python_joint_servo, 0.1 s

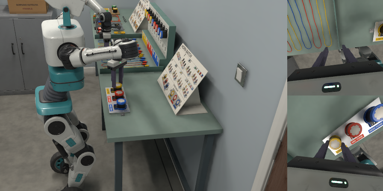R joints 109 32 -108 126 98 -75 144, 330 -99 60, 0 0 -100, -80 -60 0, 53. L joints 137 47 -126 130 -65 73 -119, 330 194 131, 0 0 -100, -13 -99 0, 60. Torso joints 342. Base. Camera -80 -1683 937, 30 81 -50, 95 -32 5
right.servo_j([1.895, 0.552, -1.890, 2.193, 1.716, -1.301, 2.505])
right.gripper.move(0.053)
left.servo_j([2.392, 0.822, -2.203, 2.268, -1.135, 1.272, -2.069])
left.gripper.move(0.060)
torso.move(0.342)
base.move(0.000, 0.000, 0.000)

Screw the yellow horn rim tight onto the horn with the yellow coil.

right.servo_j([1.895, 0.551, -1.890, 2.193, 1.717, -1.302, 2.505])
right.gripper.move(0.068)
